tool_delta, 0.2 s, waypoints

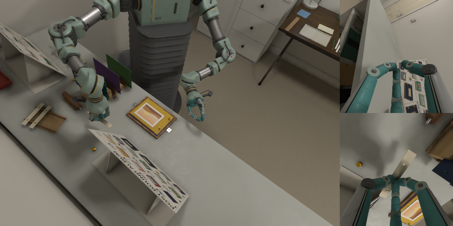R -221 870 546, -3 100 3, 54 -1 84, 2, tips 0 -14 146, 4 10 145, -3 -1 141. L 264 872 577, 25 8 -96, 15 -99 -4, 8, tips 0 21 147, 7 -3 146, -7 -3 146. Base. Camera 968, 10 82 56, 99 -12 0

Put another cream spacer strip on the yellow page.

R463527495500500473498t500510495i491488493m503500498 L500500500500500500498t500500500i499500500m502500499 B500500500
